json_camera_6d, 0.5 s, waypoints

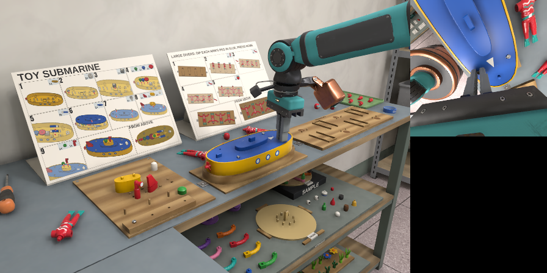R 215 -2 1037, 0 93 38, -37 -35 86, 7. Base. Camera 460, -1 -93 -38
{"arm": {"position": [0.215, -0.002, 1.037], "rotation": [-0.927, 0.143, -0.346, -0.374, -0.349, 0.859], "gripper": 0.007}, "base": [0.000, 0.000, 0.000]}

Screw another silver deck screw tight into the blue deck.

{"arm": {"position": [0.216, -0.001, 1.037], "rotation": [-0.778, -0.231, 0.584, 0.628, -0.295, 0.720], "gripper": 0.000}, "base": [0.000, 0.000, 0.000]}
